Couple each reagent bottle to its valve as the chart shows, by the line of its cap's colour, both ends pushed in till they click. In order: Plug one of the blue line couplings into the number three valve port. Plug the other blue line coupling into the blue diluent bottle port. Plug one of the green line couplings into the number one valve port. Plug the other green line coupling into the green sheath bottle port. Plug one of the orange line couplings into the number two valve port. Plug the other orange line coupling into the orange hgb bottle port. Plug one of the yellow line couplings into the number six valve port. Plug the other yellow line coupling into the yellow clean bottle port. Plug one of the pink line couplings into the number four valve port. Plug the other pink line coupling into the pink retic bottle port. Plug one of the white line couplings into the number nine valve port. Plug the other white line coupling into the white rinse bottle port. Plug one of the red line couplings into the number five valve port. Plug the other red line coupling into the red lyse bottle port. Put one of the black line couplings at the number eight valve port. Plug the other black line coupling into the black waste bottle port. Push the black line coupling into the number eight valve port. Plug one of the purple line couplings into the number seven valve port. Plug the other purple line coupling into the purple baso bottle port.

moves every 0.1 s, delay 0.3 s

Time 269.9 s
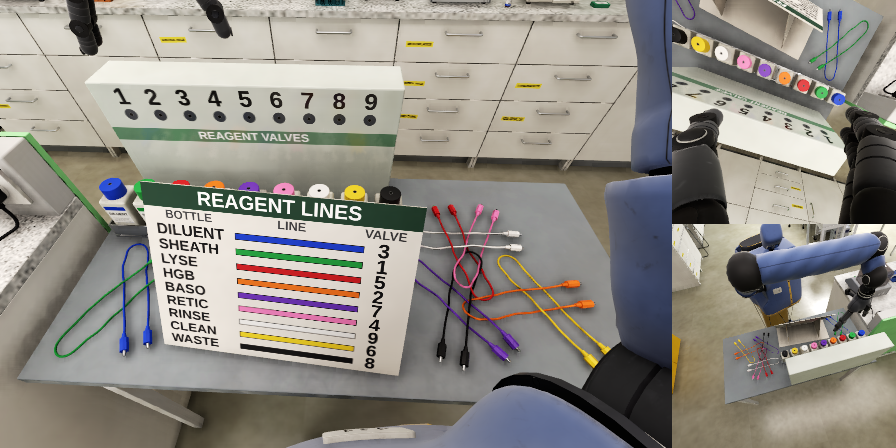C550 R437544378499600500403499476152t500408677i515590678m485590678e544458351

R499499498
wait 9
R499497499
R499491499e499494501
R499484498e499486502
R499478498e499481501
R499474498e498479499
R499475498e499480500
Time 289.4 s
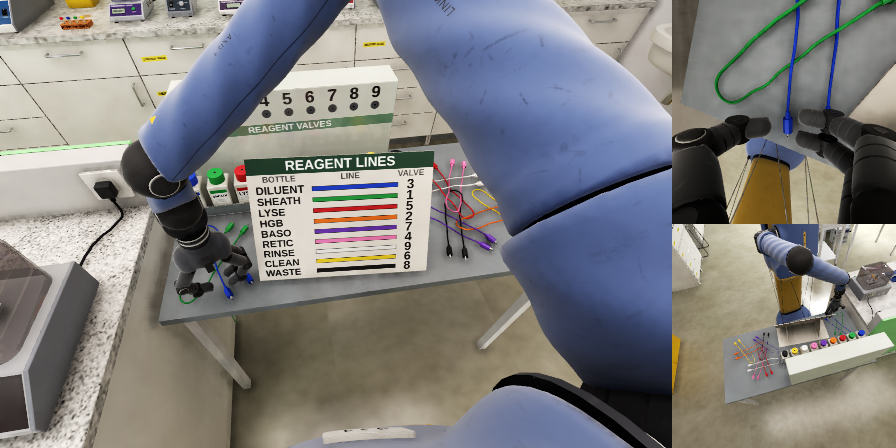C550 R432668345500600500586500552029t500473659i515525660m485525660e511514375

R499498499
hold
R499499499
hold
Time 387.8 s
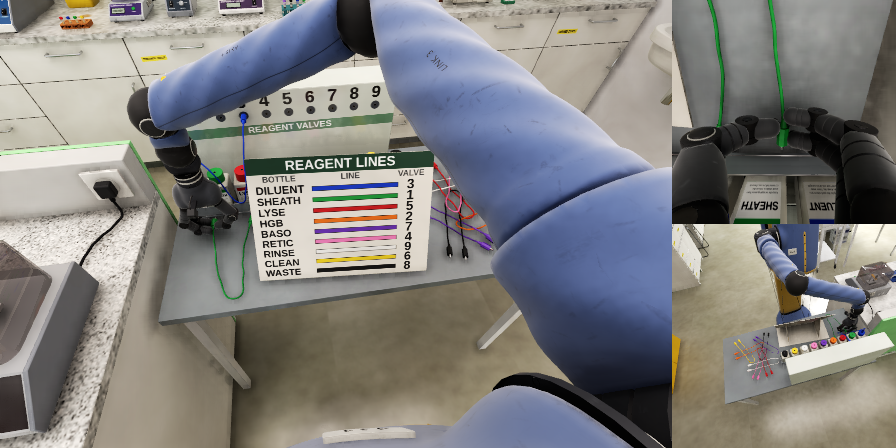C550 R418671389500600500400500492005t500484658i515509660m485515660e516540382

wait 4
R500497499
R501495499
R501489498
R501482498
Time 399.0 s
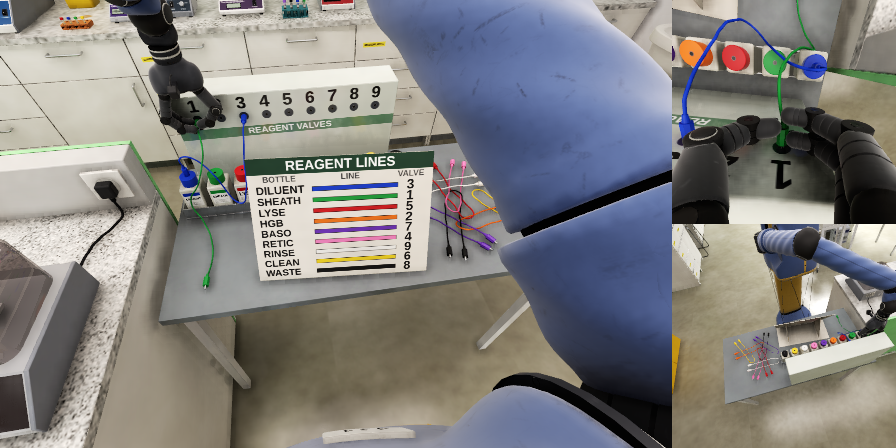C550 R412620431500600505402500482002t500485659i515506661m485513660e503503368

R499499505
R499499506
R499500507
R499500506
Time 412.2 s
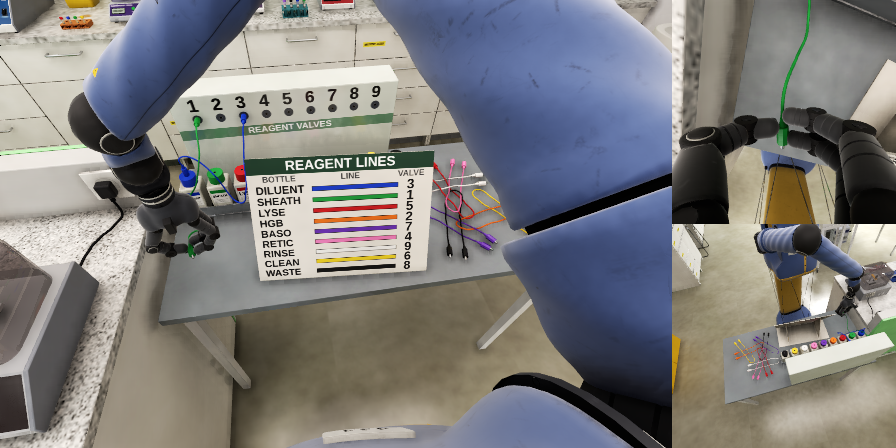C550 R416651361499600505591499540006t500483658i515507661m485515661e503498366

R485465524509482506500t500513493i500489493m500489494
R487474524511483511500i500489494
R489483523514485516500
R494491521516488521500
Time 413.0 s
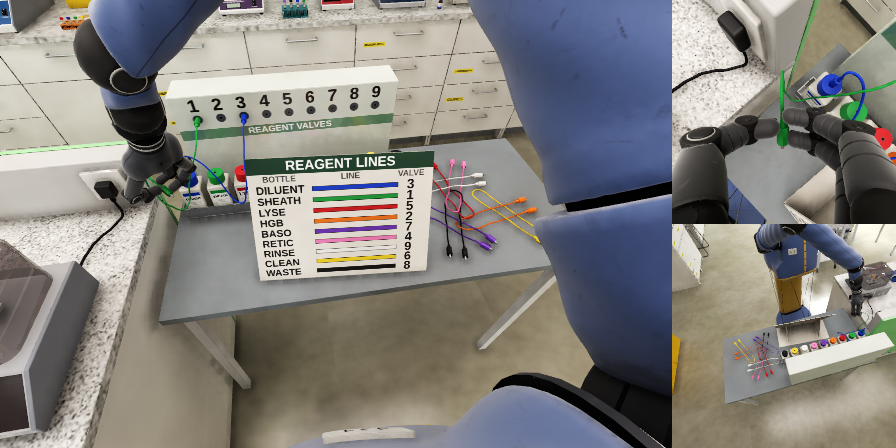C550 R403626384460586533560497580005t500483658i515507661m485514661e519479362

R511499500516508524500e514536523
R511499502516511522500
R513501506517514521500
R512502508516514518500
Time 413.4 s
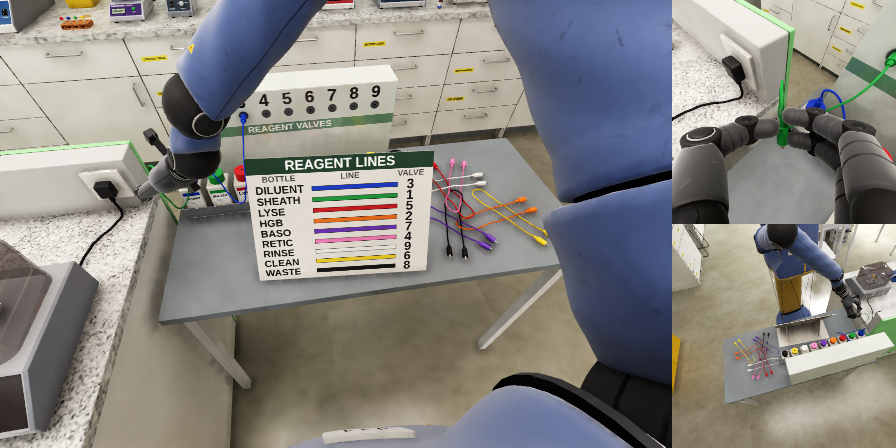C550 R406624387440560552565500576005t500483658i515507661m485514661e527486368

R510501509512513512500
R508500509509512509500
R508501510508512508500
R506501510508512506500
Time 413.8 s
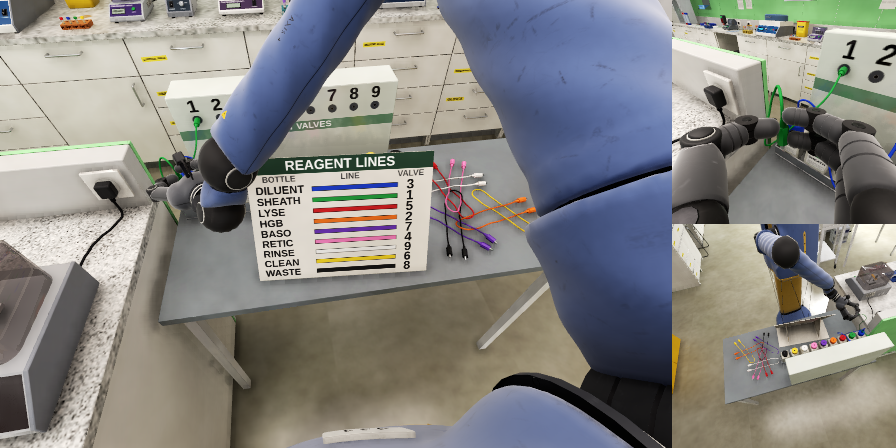C550 R412624391440530574578503563005t500483658i515507661m485514661e527503376

R505501512506512504500
R505500513504512503500e520560507
R505500514503513503500e514550503
R505500513502513503500e506537501
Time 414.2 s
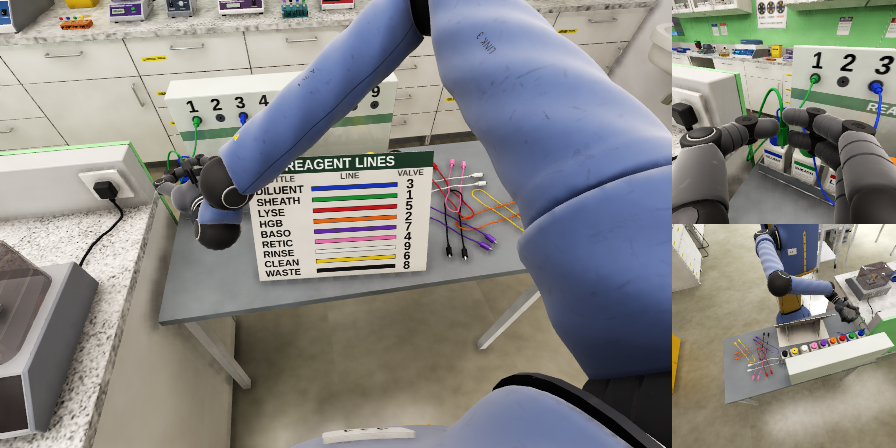C550 R416624398454516587589503546005t500483658i515507661m485514661e540542387

R505501518503514502500e499532498
R504504526504516502500e492535497
R503509525506513502500e484521497
R501513518508508502500e475497498
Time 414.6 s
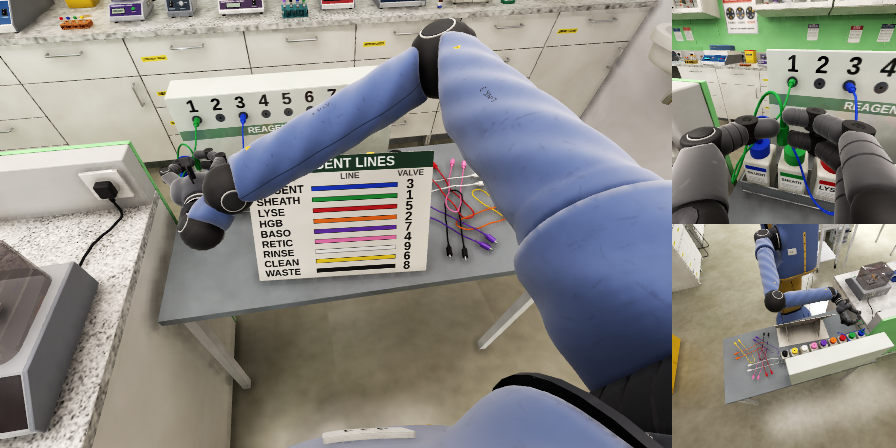C550 R419623405470513594595505530005t500483658i515507661m485514661e546560387

R499510511507504502500e477488499
R498507506505502501500e482489499
R499504502t500511494i500490494m500490495e491494499
Rt500510495i500491495m500491496e498500500
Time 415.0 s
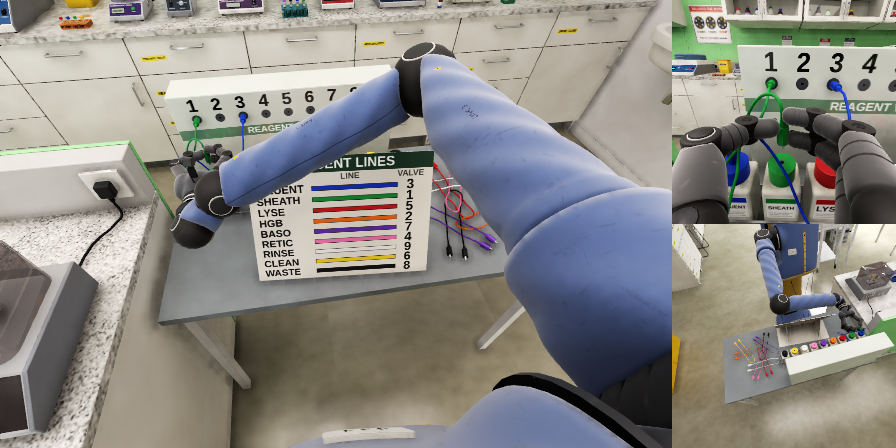C550 R421628415485504599599505515005t500483658i515507661m485514661e541568386

Rt500509495i500492495
hold
hold
hold
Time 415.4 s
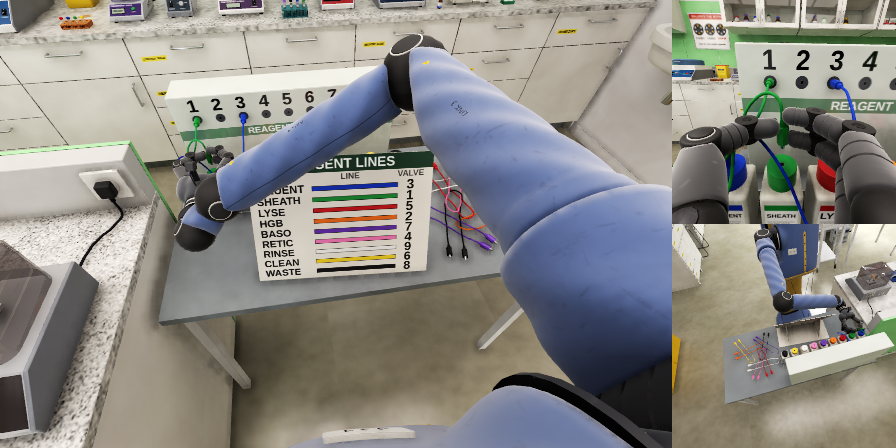C550 R421629417486501599599505513005t500483658i515507661m485515661e536565386

R502502496501500501500
R504505495502500501500
R503507494502500500500
R503509494
R502509495
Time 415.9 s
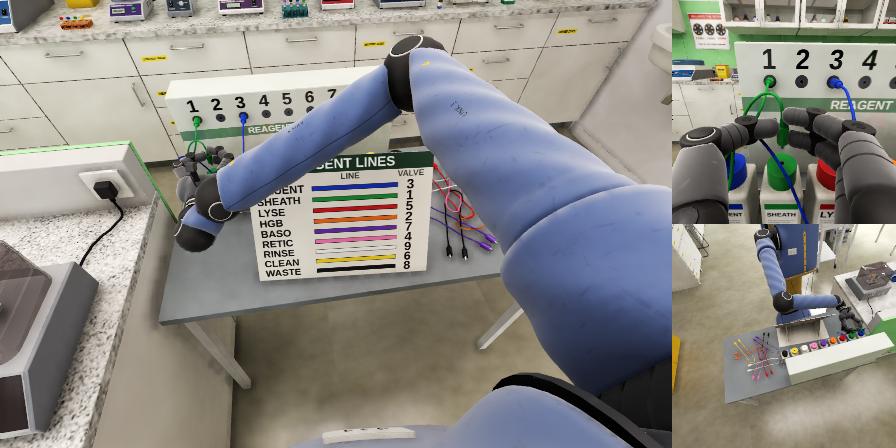C550 R421630416487500599599505513005t500483658i515507661m485515661e536565386

R499507497
R495504497
R493501497
R491499496
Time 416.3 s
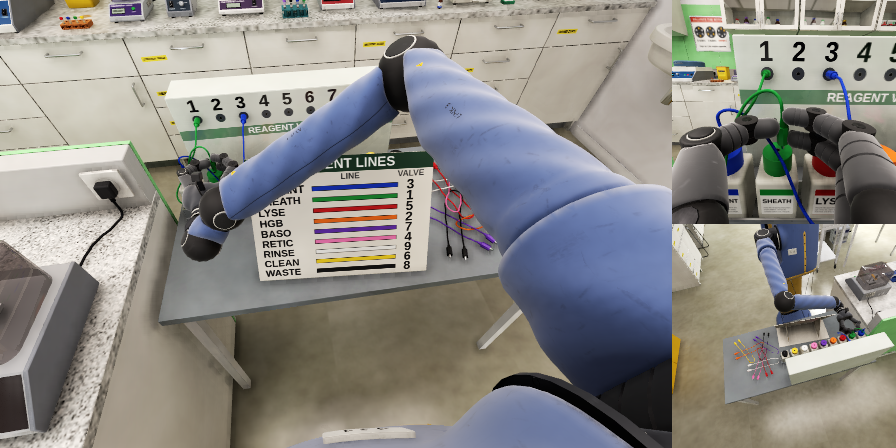C550 R423634414486498599599505514005t500483658i515507661m485515661e534565386

R490499496
R489499495
R489499495
R491498496
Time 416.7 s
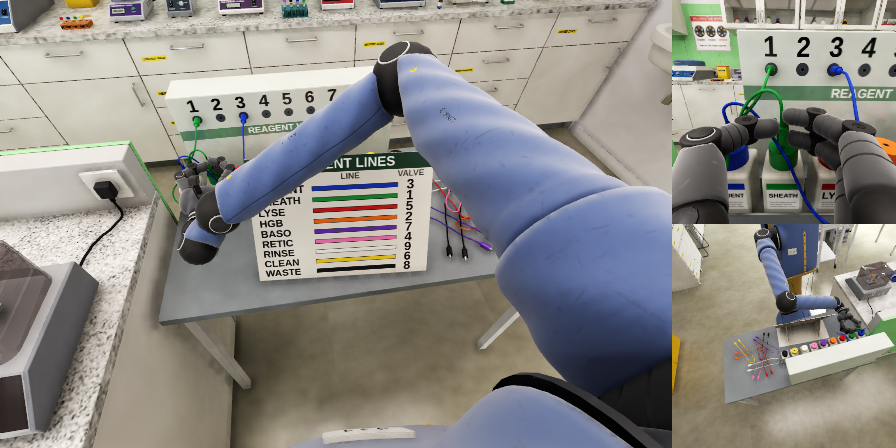C550 R420635413487499599599505513005t500483658i515507661m485515661e531568385

hold
R500494500
R504490502
R507489505
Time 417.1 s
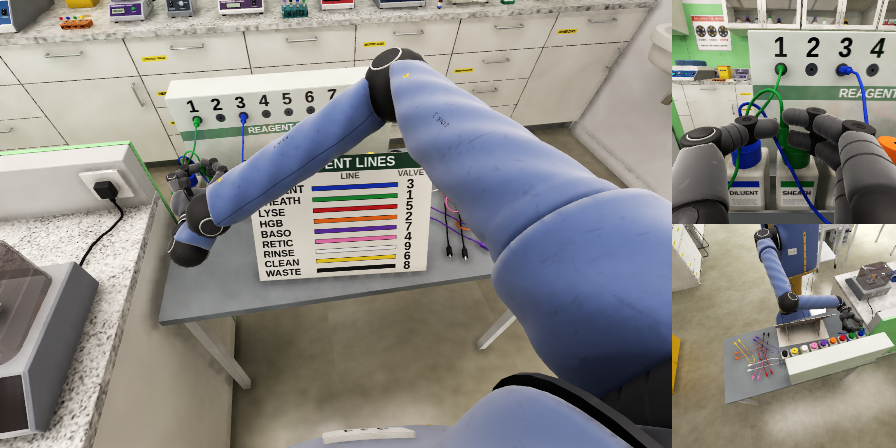C550 R416635412487499599599505513005t500483658i515507661m485515661e528570384

R509489507
R508490506501500500500
R506493504
R503496501
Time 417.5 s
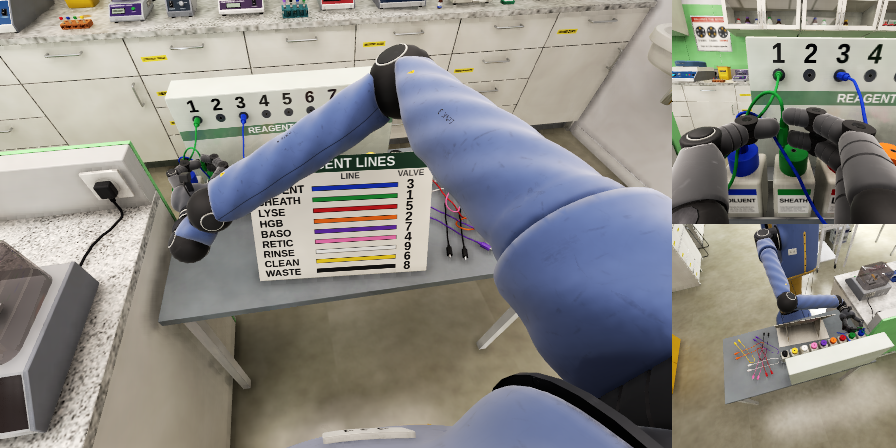C550 R418632414487499599599505514005t500483658i515507661m485515661e531568385

hold
R499499499
hold
hold
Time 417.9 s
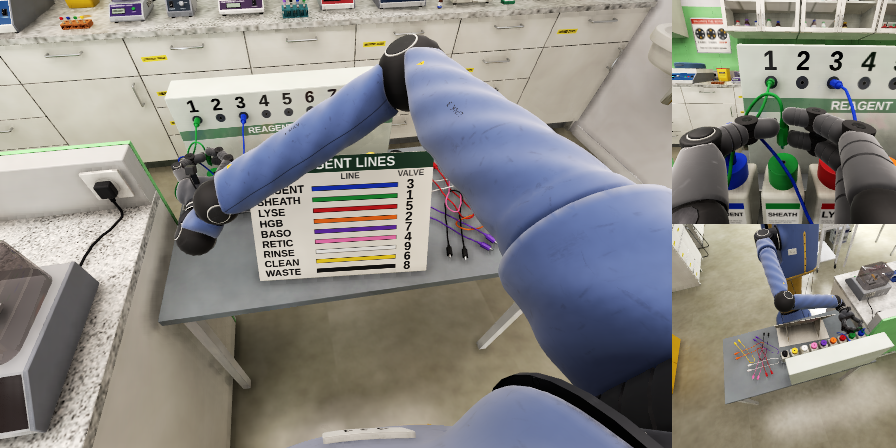C550 R421630416486498599599505514005t500483658i515507661m485515661e534565386

R502502497
R504505496
R504507496500500499500
R504509496
R502509497
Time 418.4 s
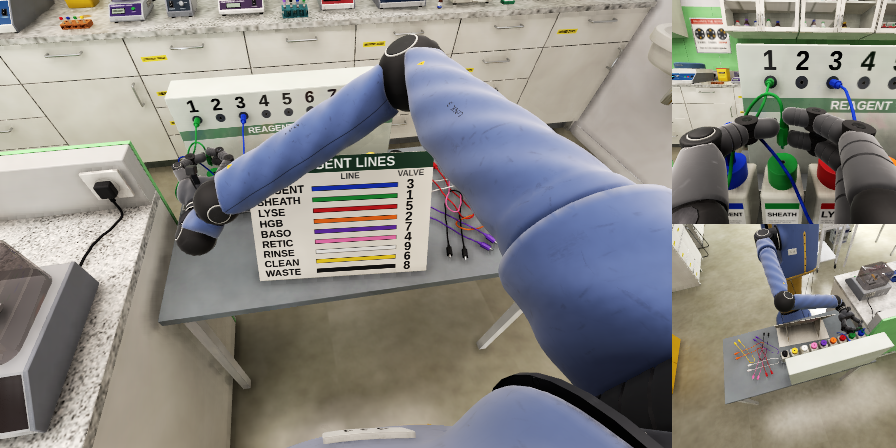C550 R421631415486498599599505514005t500483658i515507661m485515661e534565386

R498506498
R495503498
R493501497
R491499496
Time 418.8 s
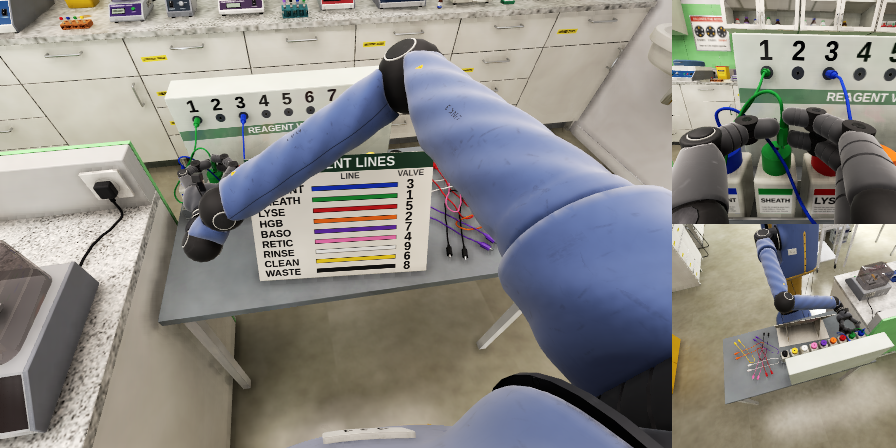C550 R423634415486498599599504514005t500483658i515507661m485515661e534566385

R489498495
R489499495
R489499495
R492499496
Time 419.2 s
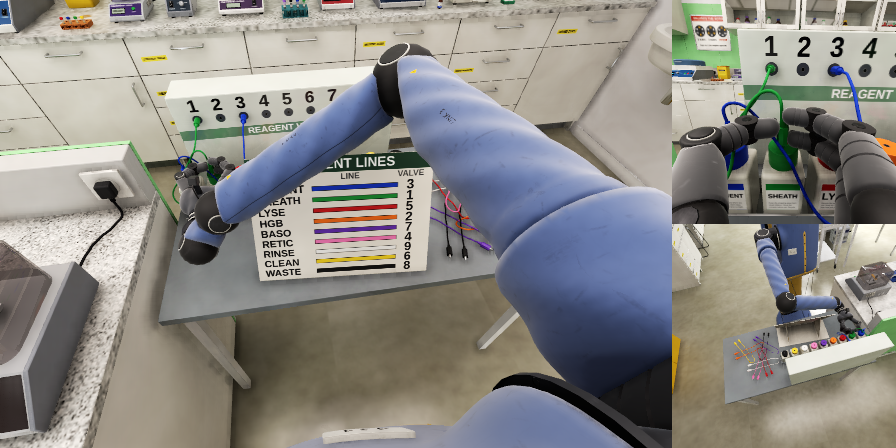C550 R420635414487498599599504513005t500483658i515507661m485515661e530569385

R496498497
R500494500
R503490503
R507489505e510489502
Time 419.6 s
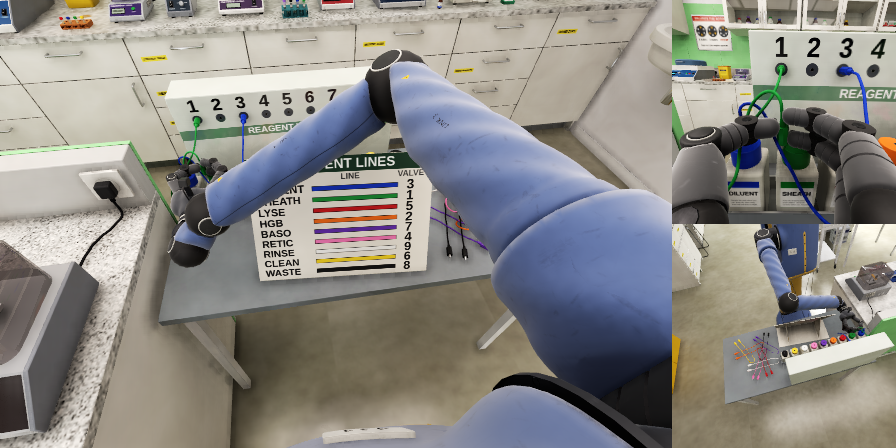C550 R416636412487498599599504513005t500483658i515507661m485515661e528570384

R509489506
R508490506
R506492505500500500500
hold
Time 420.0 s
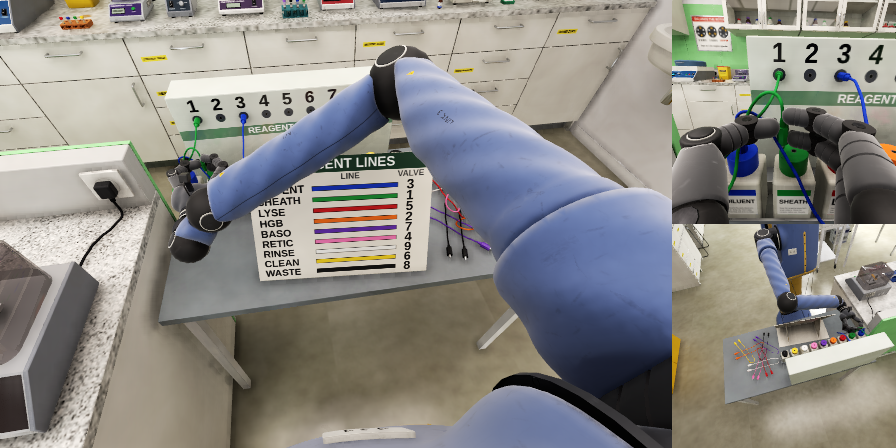C550 R418632414487498599599504514005t500483658i515507661m485515661e531568385

hold
hold
R500501498
R500504497
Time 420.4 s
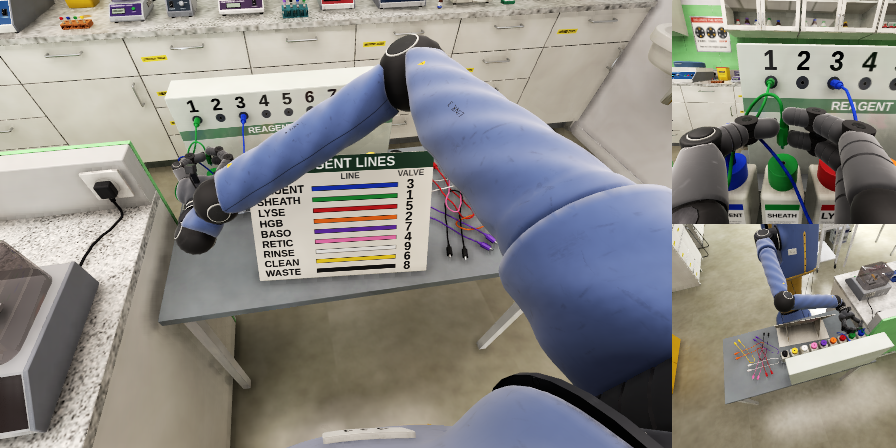C550 R420630416486498599599505514005t500483658i515507661m485515661e534565386

R500507496
R500509495
R500507496
R500504497
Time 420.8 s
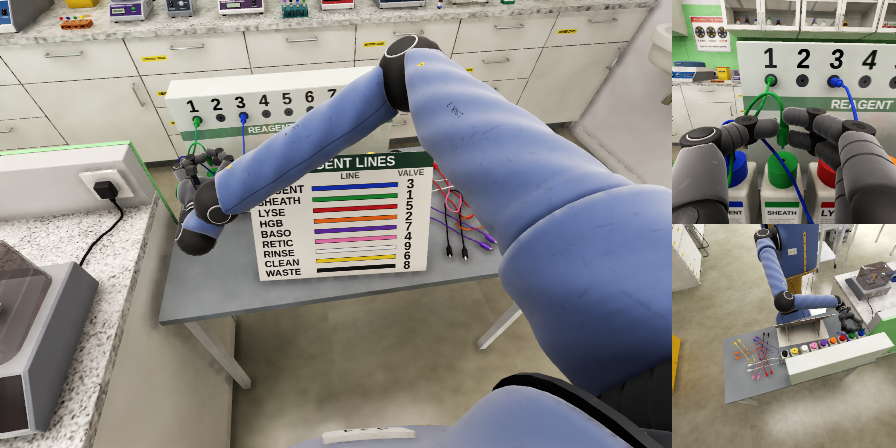C550 R421631416486498599599505514005t500483658i515507661m485515661e534565386

R499503499
R499503500
R499501501
R499501501
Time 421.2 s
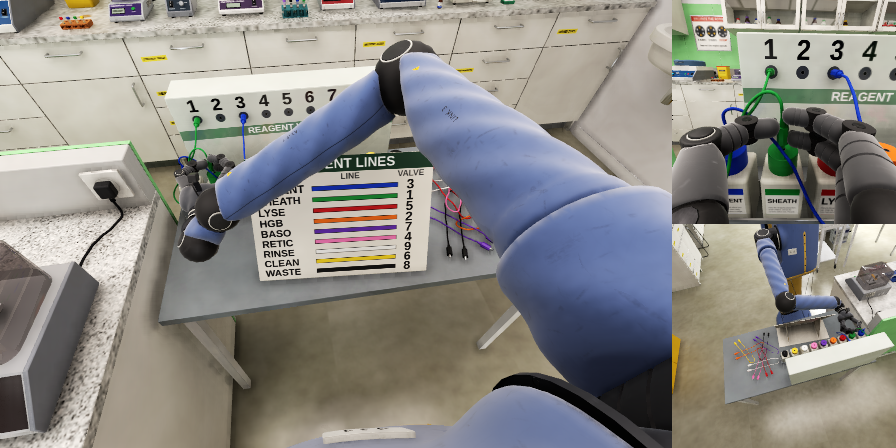C550 R421634414486498599599505514005t500483658i515507661m485515661e532567385

R499500501
R499500501
R499501502t500510495i500490495m500490495
Ri500491495m500491495
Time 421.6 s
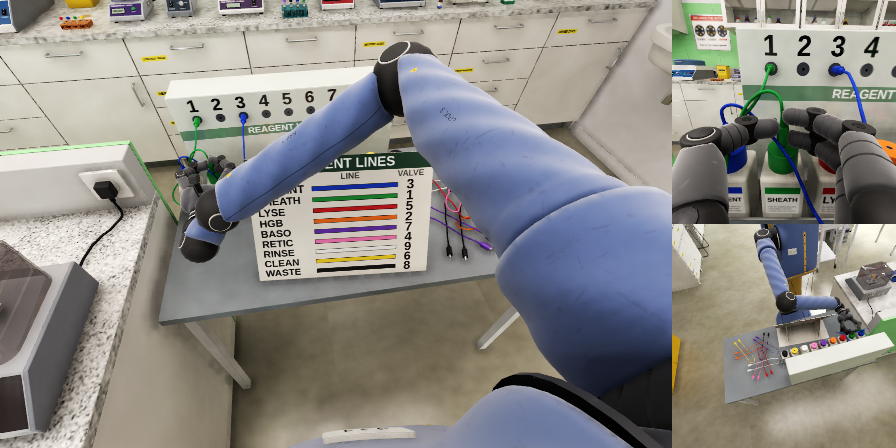C550 R421636415486498599599505514005t500483658i515507661m485515661e532567385

Rm500490495
R499501499t500511494i500490494m500489495
R499502498t500512493i500489493m500488494
R500503497
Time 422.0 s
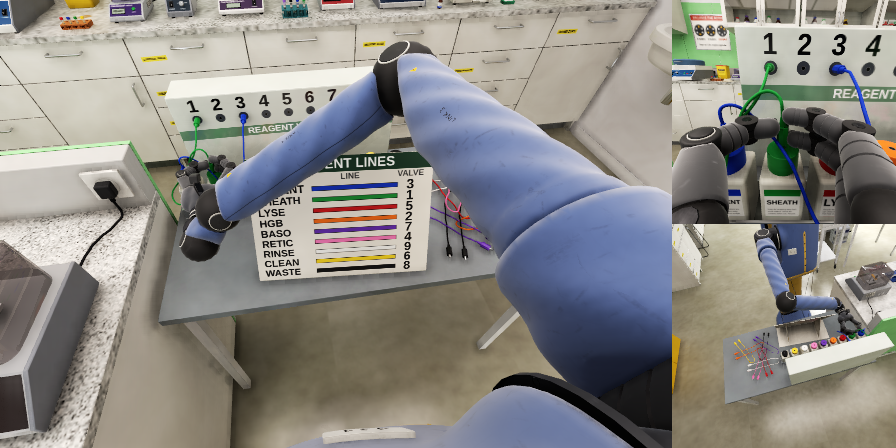C550 R421636416486498599599505514005t500483658i515507661m485514661e532567385

R500503497
R499504497
R499504497
R499505498
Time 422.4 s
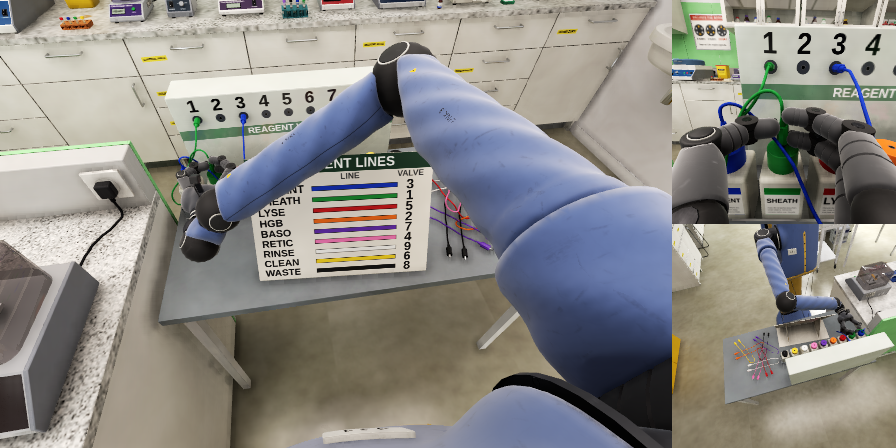C550 R421636416486498599599505514004t500484658i515507661m485514661e531567385

R499506499
R499506499
R499507499
R499508499500500498500
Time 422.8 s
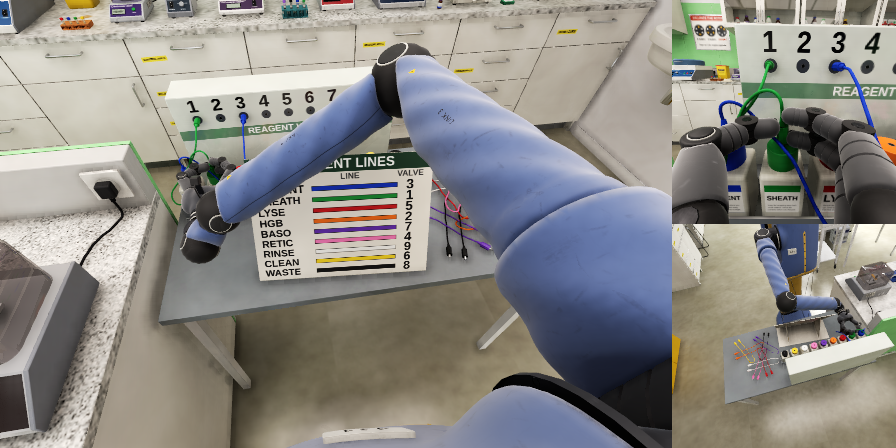C550 R421637416487498599599505514004t500483658i515507661m485514661e531568385

R498508498501500494500
R497508498501500490500
R498508498501500492500
hold
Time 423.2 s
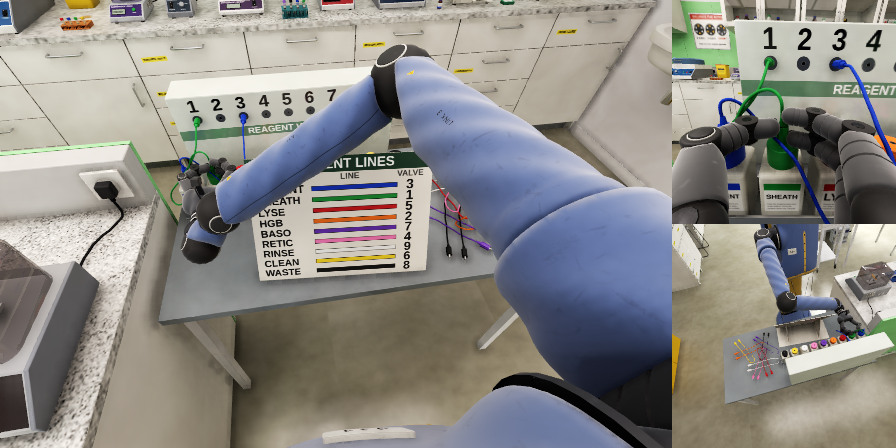C550 R420638416487499599599502513004t500483658i515507661m485514661e530569385

R498505498
R498502498
R499500498
hold
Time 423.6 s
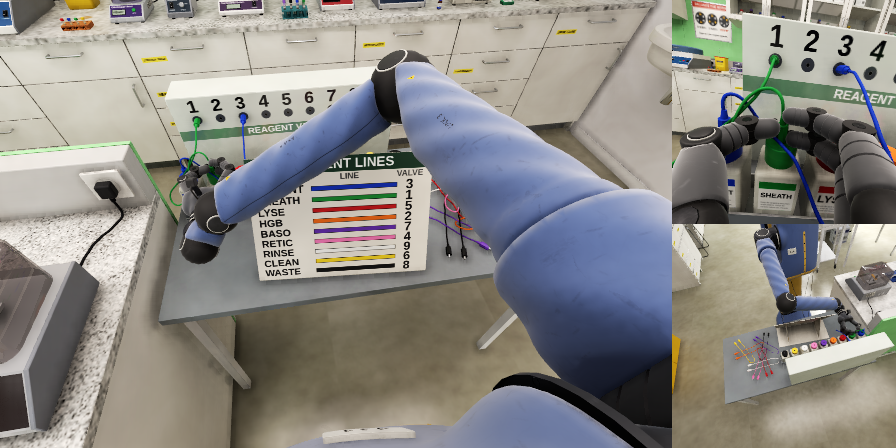C550 R420638417487499599599494513004t500484658i515508661m485513661e531571385

R498500498
hold
hold
Rt500510495i500491494m500491495
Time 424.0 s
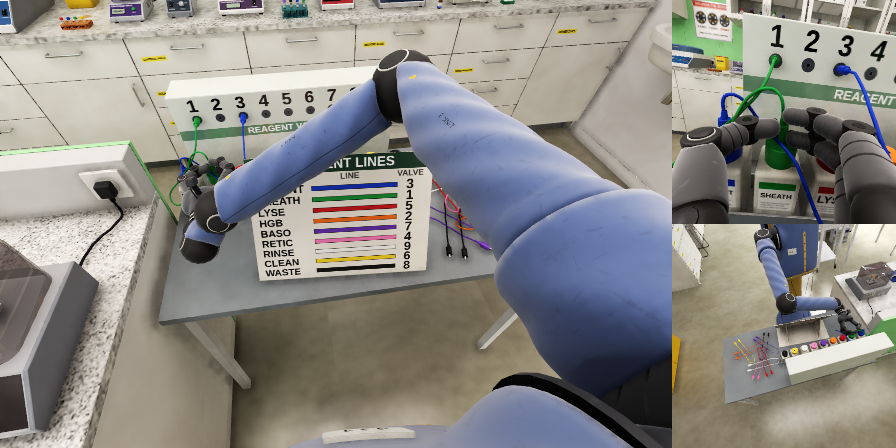C550 R420638416487499599599494513004t500484658i515507661m485513661e531570385

Rt500503498i500501497m500499497
Rt500494501i500512499m500507499
R499500499t500491502i500515499m500510499
Rt500489502i500515500m500510500
Rt500492500i500508500m500509500
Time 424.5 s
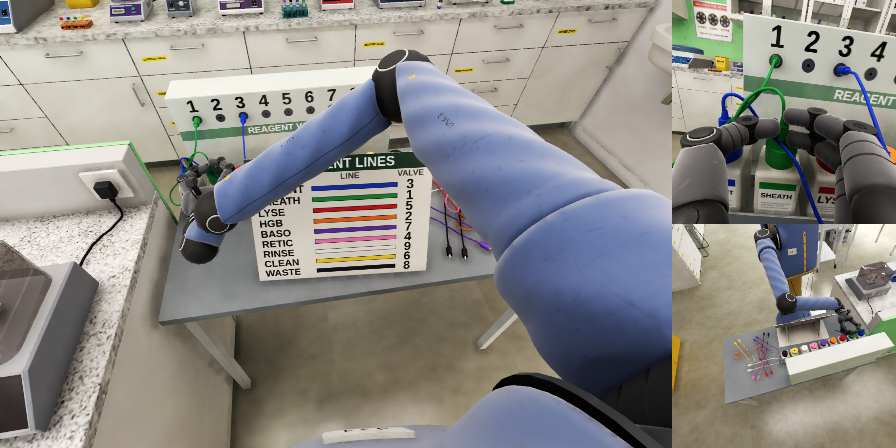C550 R420638416487499599599494513005t500484658i515509660m485514660e531570385

Rt500495499i500503500
Rt500497499m500504500
Rm500502501
Rm500501501
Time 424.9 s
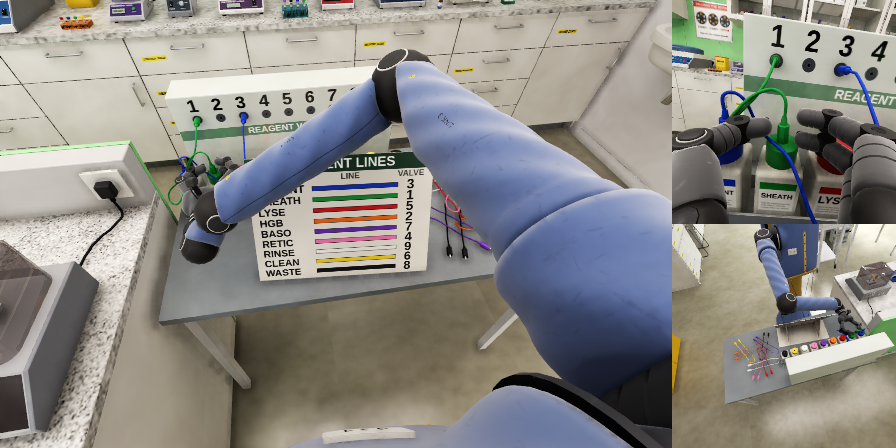C550 R420638416487499599599494513028t500474659i515524660m485525660e531570385

R499499497t500500501m500500501
R499498495t500501501m500499501e498497500
R500497492t500502501m500498500
R501496488t500504499i500497499m500497499
R503492485500498497500t500508497i500493498m500493497
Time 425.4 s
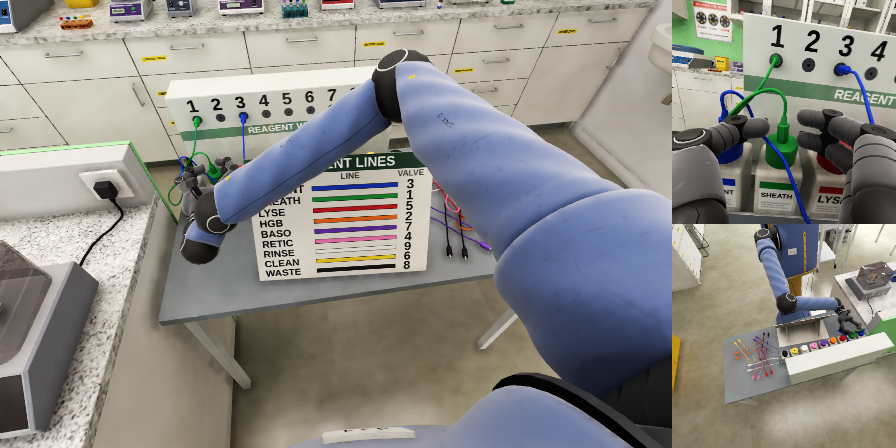C550 R420638416487499599599494513031t500472658i515524660m485527660e531570385

R506485485500496493500t500502499i500499500m500498499
R507477489501493490500t500499501i500502501m500500501
R507470495501490486500
R502463503499489487500m500501501
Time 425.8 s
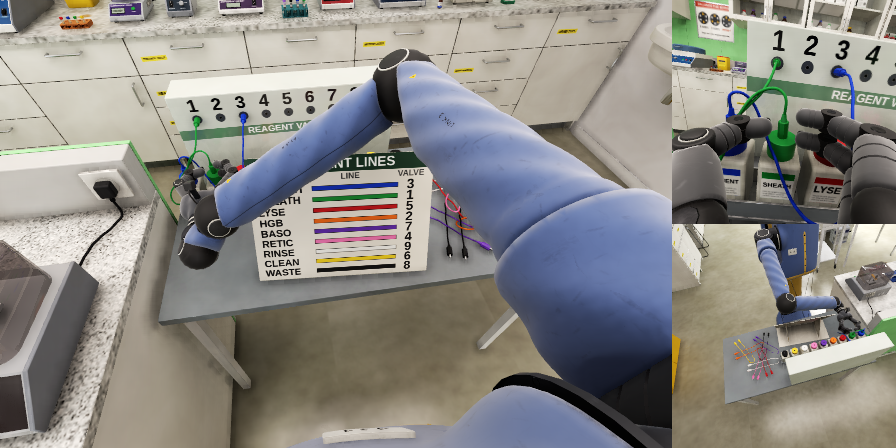C550 R421637411485499599599492515024t500476658i515522659m485524660e532570385

R497459511497489492500
R492459517496489497500
R487463519494490501500
R486465520493492503500
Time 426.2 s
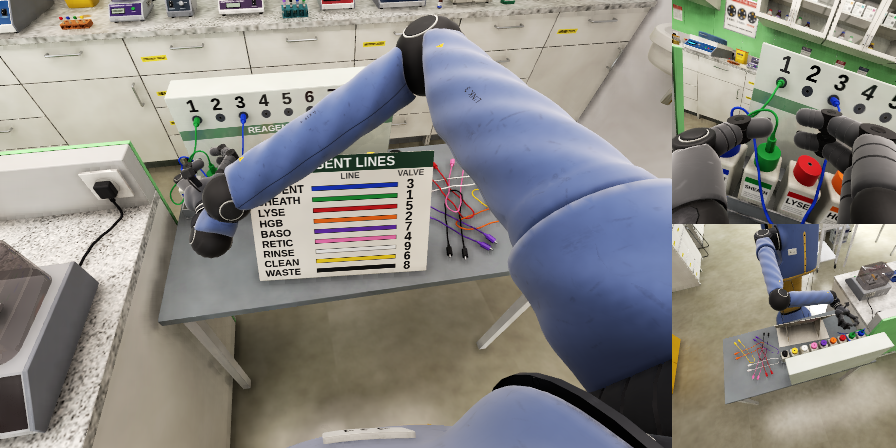C550 R423624409472503596593475528025t500475659i515523660m485523660e542556387

R485463521492492504500e510433487
R484460523491490504500e516435485
R485458525490489503500e517440483
R483455527490488503500e520449483
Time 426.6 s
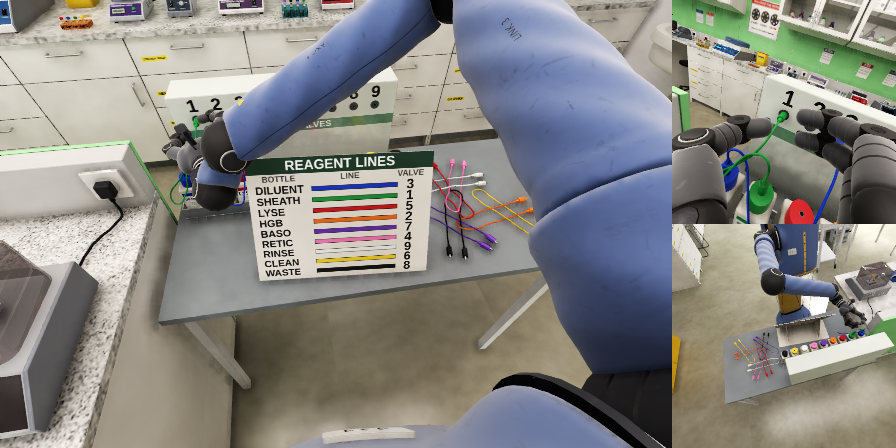C550 R418608418458510590587478543026t500475659i515523660m485523660e544526385

R481454526489487503500e526465487
R482455526489487502500e527476490
R483456527489488502500e524483492
R484459526487489501500e519489495
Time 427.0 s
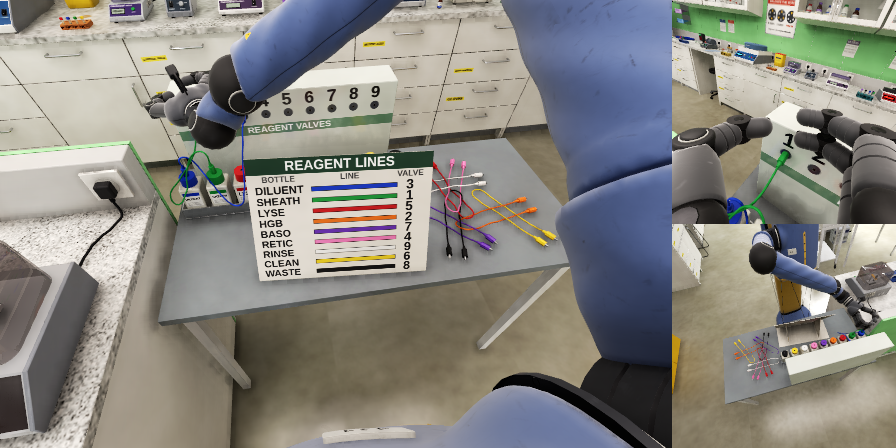C550 R411590429444518581581490558026t500475659i515523660m485523660e551501378

R486466525483491499500e512491496
R489475522479494497500
R493485518475497495500
R497490516472499493500
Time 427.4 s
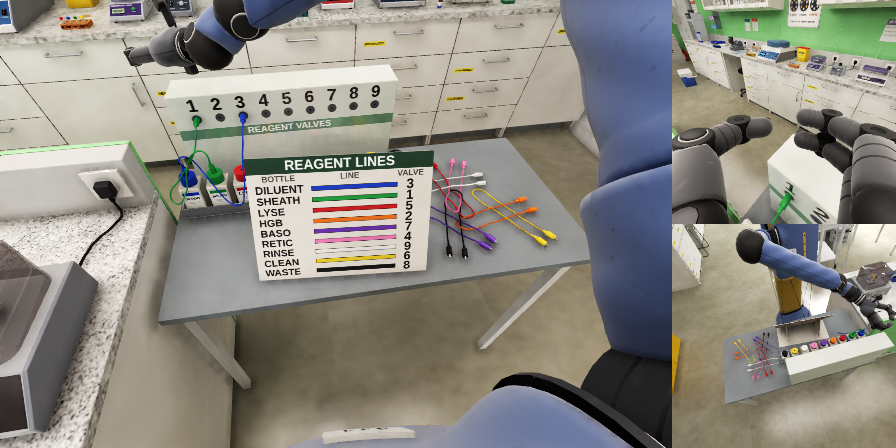C550 R403572441431529566570504572026t500475659i515523660m485523660e561492374

R502495508473502491500
R505500498477506490500
R508502486481511489500
R511505475484515488500e471481488
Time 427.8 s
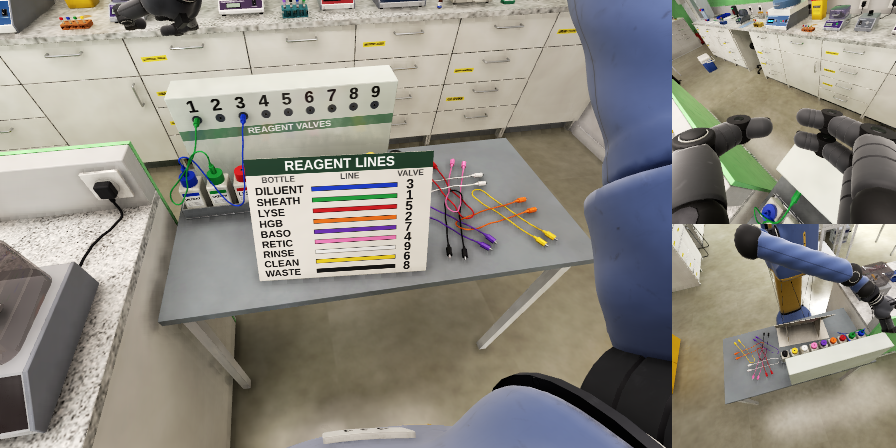C550 R400566450430554546567527570026t500475659i515523660m485523660e559489373

R514507470485518487500
R516508468484519487500
R519509468485520487500
R524509470486521487500
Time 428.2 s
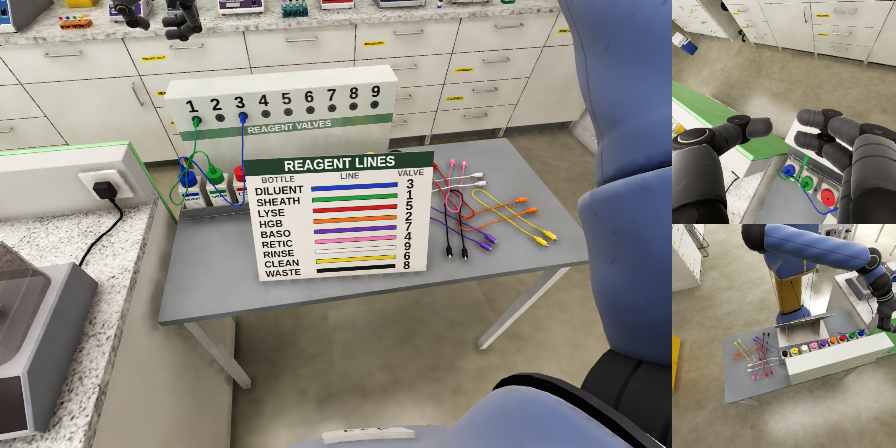C550 R405568445445576535580536548026t500475659i515523660m485523660e550482369

R530507471486522487500
R537506472487524486500
R541504472487525486500e481488489
R543504473486525487500e484489490
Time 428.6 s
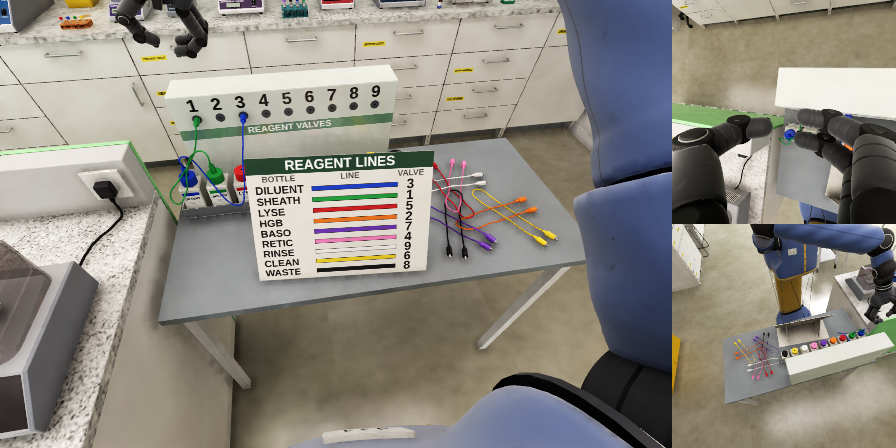C550 R414572432469591528595528514026t500475659i515523660m485523660e541476364

R544505474486526488500e489493493
R545506476485526489500e493494494
R547509479485526490500e497493495
R548512482487526491500e501493495
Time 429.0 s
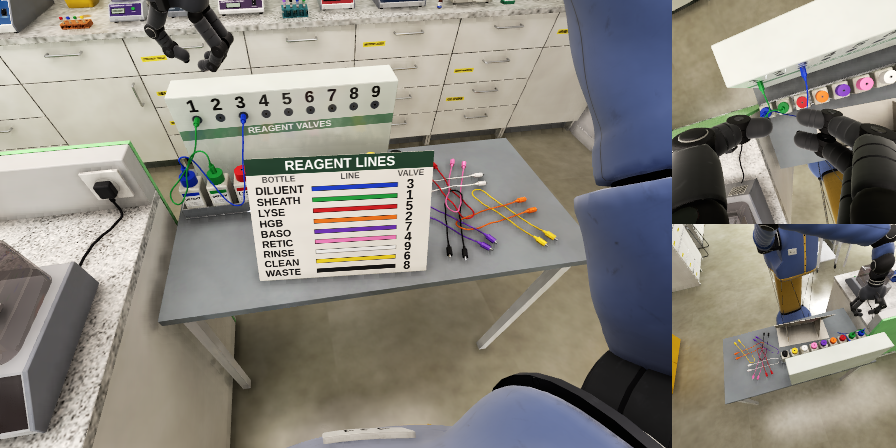C550 R433574419494599515596510473026t500475659i515523660m485523660e537471360

R548514485489525491500e507499500
R549517488490524491500e511506506
R549520491490524492500e514506507
R550521492490524492500e520511510
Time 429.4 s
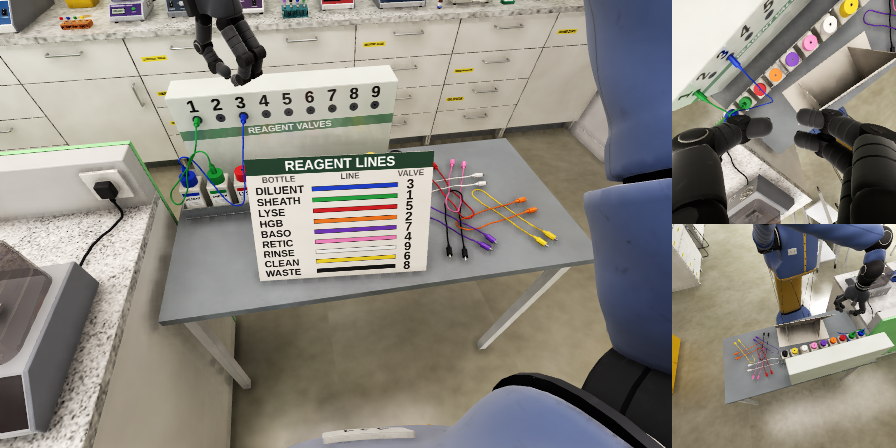C550 R453578409508599493577489437026t500475659i515523660m485523660e540467358

R550521491490523493500e528519515
R550522491490524494500e532517512
R548521491490522496500e534515510
R543520490490520497500e538520512
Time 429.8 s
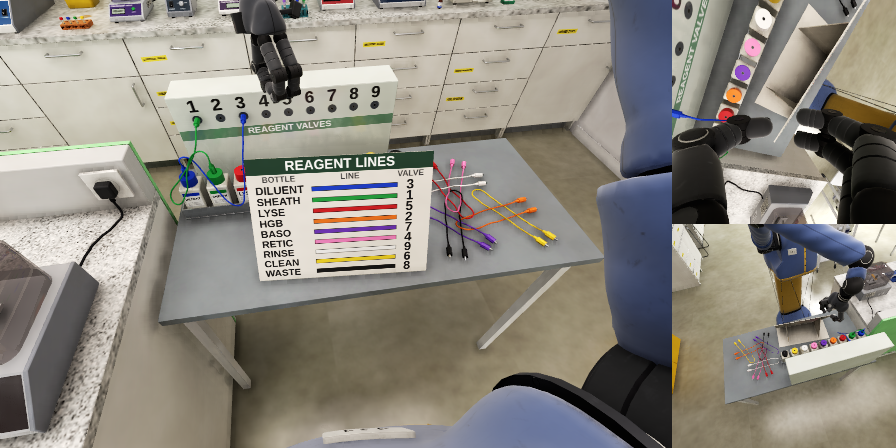C550 R478587404513595472543469415026t500475659i515523660m485523660e554471362

R534521489492516498500
R523521488495510499500
R512520488497505499500
R503518488
